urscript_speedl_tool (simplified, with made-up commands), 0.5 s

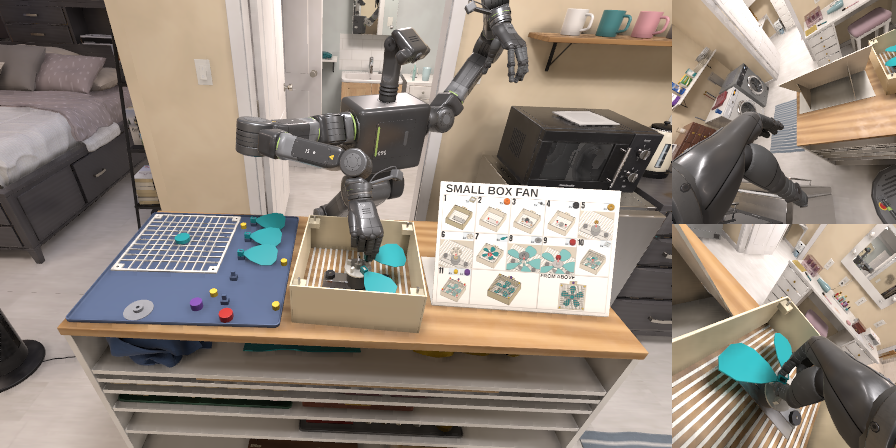R 97 544 701, 0 100 0, 23 0 -97, 1, tips 15 35 124, 16 57 126, 7 45 62, -10 43 55, -22 42 51. L 500 198 1160, 0 100 0, -40 0 92, 96, tips 15 12 123, 21 -106 124, 4 -106 125, -13 -107 122, -28 -104 102. Base. Camera 640, 2 55 84, 100 -3 0

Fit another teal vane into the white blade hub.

right: speedl(in_tool([-0.001, 0.000, 0.018, 0.00, 0.00, 0.00]), a=5)
right: rq_move(255)
right: set_thumb([0.000, 0.000, 0.000])
right: set_index([0.000, 0.000, 0.000])
right: set_middle([0.000, 0.000, 0.000])
right: set_ring([0.000, 0.000, 0.000])
right: set_little([0.000, 0.000, 0.000])
left: speedl(in_tool([0.000, 0.000, 0.000, 0.00, 0.00, 0.00]), a=5)
left: rq_move(0)
left: set_thumb([0.000, 0.000, 0.000])
left: set_index([0.000, 0.000, 0.000])
left: set_middle([0.000, 0.000, 0.000])
left: set_ring([0.000, 0.000, 0.000])
left: set_little([0.000, 0.000, 0.000])
set_base([0.000, 0.000, 0.000])
